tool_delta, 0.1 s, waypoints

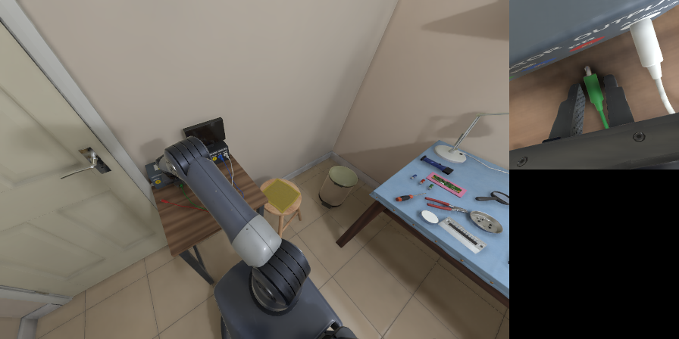R -400 728 568, -11 97 23, 89 -1 46, 24. Base. Camera 743, 0 73 68, 100 0 0

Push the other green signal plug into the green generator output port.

R500500500500500499476 B500500500
